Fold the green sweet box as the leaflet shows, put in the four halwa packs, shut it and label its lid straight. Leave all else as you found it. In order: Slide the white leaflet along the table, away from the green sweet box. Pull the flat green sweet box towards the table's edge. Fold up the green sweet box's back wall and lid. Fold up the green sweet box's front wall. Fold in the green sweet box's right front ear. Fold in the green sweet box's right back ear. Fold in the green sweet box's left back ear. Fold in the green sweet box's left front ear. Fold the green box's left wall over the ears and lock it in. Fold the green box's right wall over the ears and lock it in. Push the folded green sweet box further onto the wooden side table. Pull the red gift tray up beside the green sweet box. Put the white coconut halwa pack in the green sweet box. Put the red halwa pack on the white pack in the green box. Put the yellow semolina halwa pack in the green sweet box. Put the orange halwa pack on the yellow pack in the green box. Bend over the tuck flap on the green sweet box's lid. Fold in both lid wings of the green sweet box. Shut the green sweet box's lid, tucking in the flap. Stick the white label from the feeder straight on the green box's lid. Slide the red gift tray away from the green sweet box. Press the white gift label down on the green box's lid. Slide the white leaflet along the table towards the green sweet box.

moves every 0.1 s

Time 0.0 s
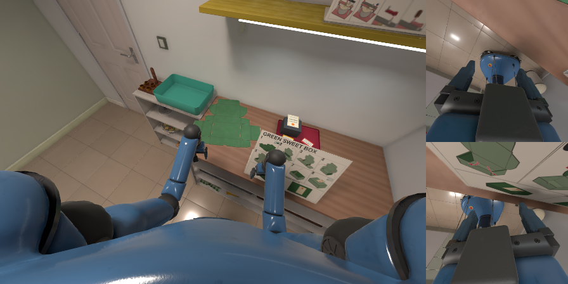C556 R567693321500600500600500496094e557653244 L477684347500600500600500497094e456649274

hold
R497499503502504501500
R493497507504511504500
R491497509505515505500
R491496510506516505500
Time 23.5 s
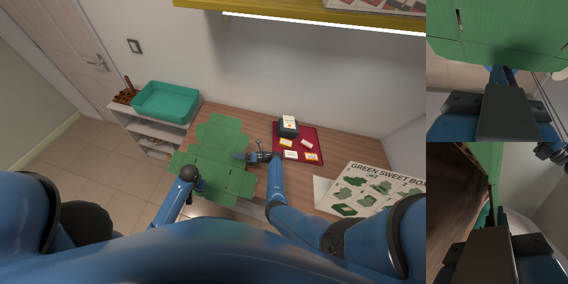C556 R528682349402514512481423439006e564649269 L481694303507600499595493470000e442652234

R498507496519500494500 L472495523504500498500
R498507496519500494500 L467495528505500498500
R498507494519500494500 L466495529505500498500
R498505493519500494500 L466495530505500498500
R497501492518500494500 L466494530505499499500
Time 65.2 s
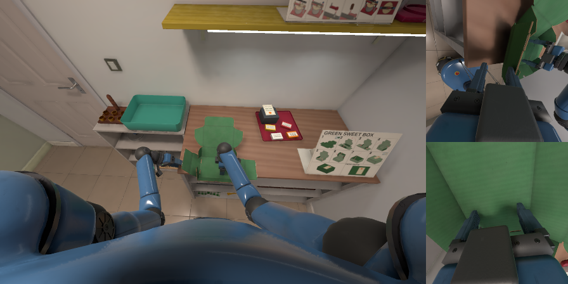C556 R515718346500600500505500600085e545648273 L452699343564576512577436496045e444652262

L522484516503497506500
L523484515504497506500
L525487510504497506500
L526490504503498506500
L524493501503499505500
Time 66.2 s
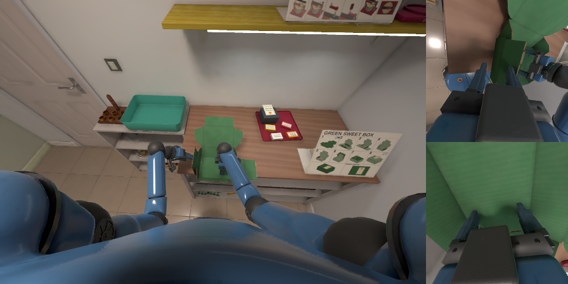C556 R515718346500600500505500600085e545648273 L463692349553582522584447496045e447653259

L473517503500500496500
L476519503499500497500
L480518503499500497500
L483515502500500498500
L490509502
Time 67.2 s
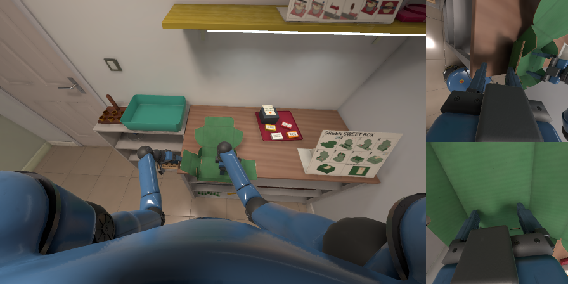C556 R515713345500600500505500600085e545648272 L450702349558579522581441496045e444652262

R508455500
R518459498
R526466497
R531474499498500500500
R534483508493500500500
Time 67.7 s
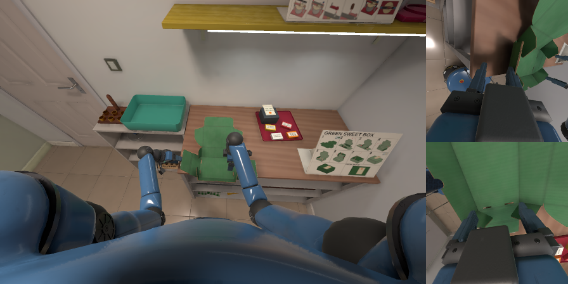C556 R528695346500600498505502600093e549649271 L450702349558578522581441496045e444652262

R532491515488500500500
R524496514489501500500
R514500509494501500500
R506506503498500500500
R501511497
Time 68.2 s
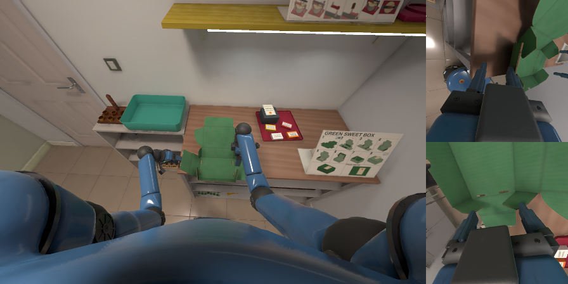C556 R537695350499599485505516599093e550645281 L450702349558579522581441496045e444652261

R500509490
R499506484
R498507483
R498507485
R499508490502500500500
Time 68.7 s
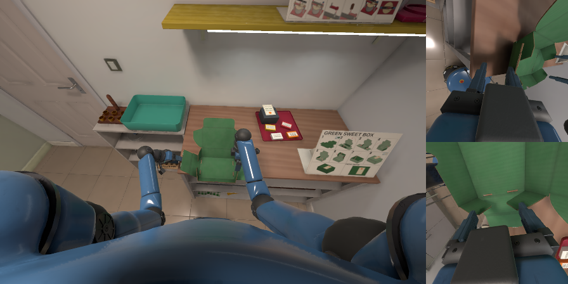C556 R537697344500599487505513599093e551648275 L450702349558579522581441496045e444652262

R499509495507500500500
R500510498509499499500
R500510499508499499500
R500508500504500500500
hold
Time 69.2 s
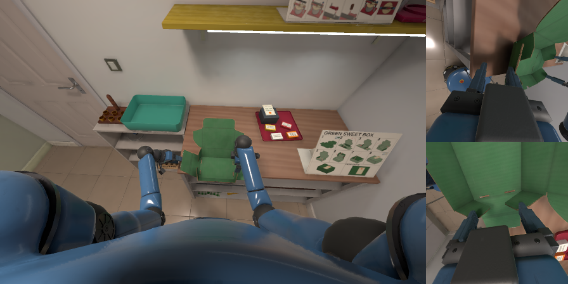C556 R537698344501600500505500600093e552651267 L450702349558578522581441496045e444652262

hold
hold
R496510499501500500460 L511491500500500501500
R493513500500500500460 L522482499500500502500
R493516500500500501460 L526480499500500503500
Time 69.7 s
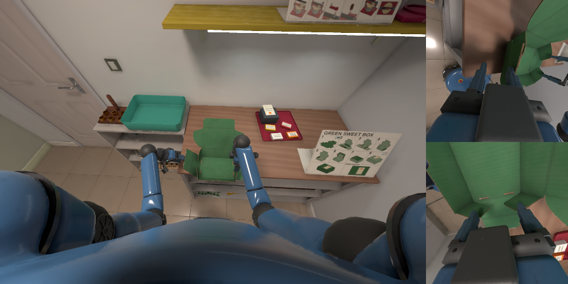C556 R535699345501600501505499600078e552650268 L456697349556580522582443496045e446652261

R494518501500500501460 L524482500500500503500
R496516501499500501475 L515489501500500502500
L505496502
R499511500
hold
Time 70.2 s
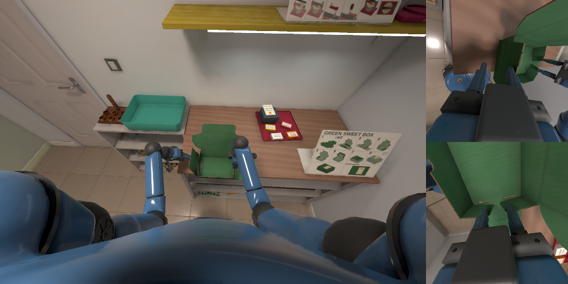C556 R534701345501600501505499600043e552650268 L461693349554581522584446496045e447653259

hold
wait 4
L501501502
hold
hold
R498511500499500500478 L507498501500500501500
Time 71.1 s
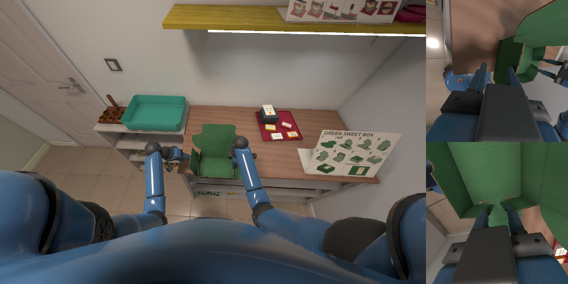C556 R534701345500600501505499600043e552650268 L462692349554581522584446496045e447653259

R495513500 L514495501500500502500
R494516500 L516494501500500502500
R494517500 L515495501499500502500
L510498502
R499509501
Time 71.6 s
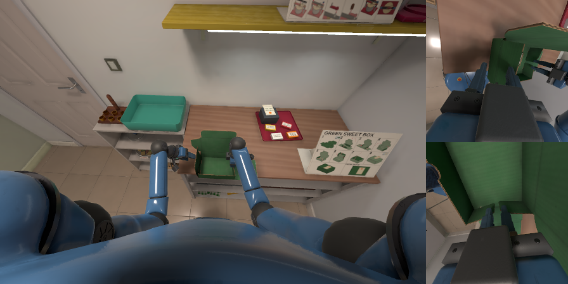C556 R531704345500600500505500600020e551650268 L468690349551583522586448496045e448653258

R501508500
L500500501
hold
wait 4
L501500500
hold
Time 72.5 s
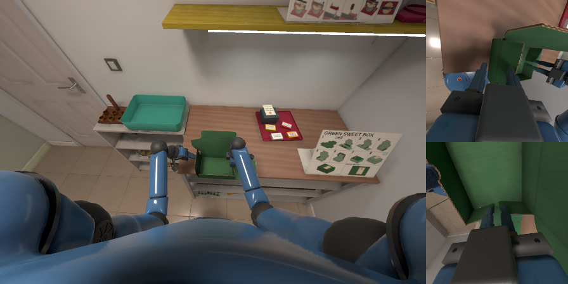C556 R531704345500600500505500600020e551650268 L468690349551583522585448496045e448653258

hold
hold
L510500498500500501500
L517500496500499502500
L516502497
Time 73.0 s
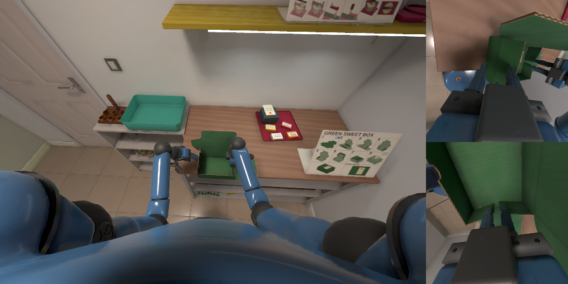C556 R531704345500600500505500600020e551650268 L473689347550584522586450497045e449653256

L511503499
L509503500500500500500
L509504501
L509505501
L508506501
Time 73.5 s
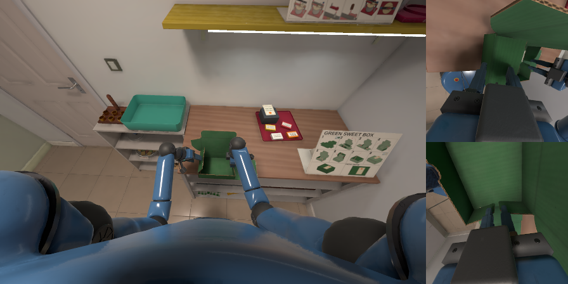C556 R531704346500600501505499600020e551650268 L478691347550584523586450497045e449653255

L507508501
L507510501
L506512501
L505513501
L505513501
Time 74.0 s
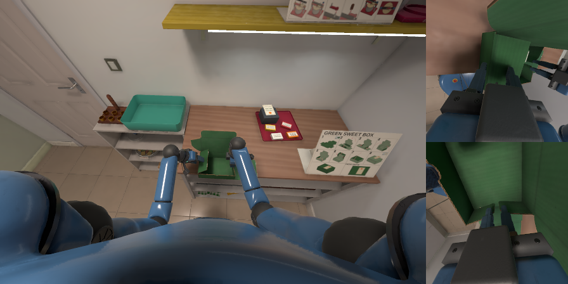C556 R531704346500600501505499600020e551650268 L481696347550583523586449497045e449653254

L504514501500500502500
L505514502500500506500
L506514502500500510500
L505512502501500514500
L504510502501500516500
